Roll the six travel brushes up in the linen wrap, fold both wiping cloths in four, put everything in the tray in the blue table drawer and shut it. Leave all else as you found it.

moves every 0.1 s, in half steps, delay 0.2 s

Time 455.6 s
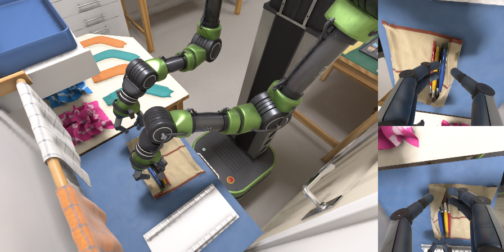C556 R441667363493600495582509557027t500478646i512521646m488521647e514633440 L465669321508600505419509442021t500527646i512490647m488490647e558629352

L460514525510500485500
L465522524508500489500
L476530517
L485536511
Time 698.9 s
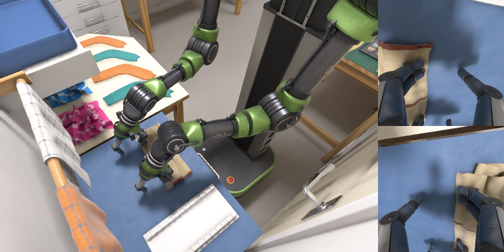C556 R440681350492599493580511559065t500458646i512540647m488540647e510632434 L465682315492600495420490441065t500542645i512460647m488460647e567632354

hold
Li500499500
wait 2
R498500499 L498504499
R495500497 L497504498i500499500m500499500
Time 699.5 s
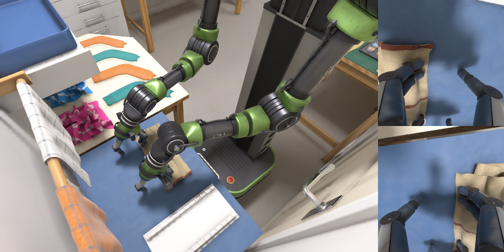C556 R440682351492599493580511559065t500458646i512540647m488540647e510632434 L465682315492600495420491441065t500542645i512460646m488460647e566632354

R490500493i500501500 L492504494
R487498491m500501499 L487504491
R484500488 L484504488
R484500488 L482504487m500501500
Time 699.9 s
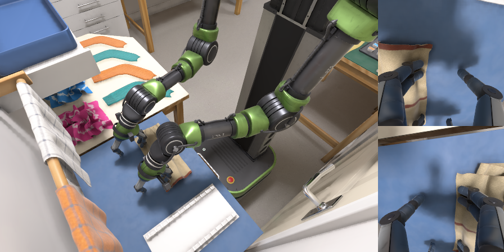C556 R439682350492599493580511559065t500458646i512541647m488540647e510632433 L464682314493600495420491441067t500542645i512458646m488458646e565631354

R482498487 L483504486m500502501
R482498487i500499500m500500501 L483504486
R482498487 L482504487i500501501
R482498487 L482504487i500502501
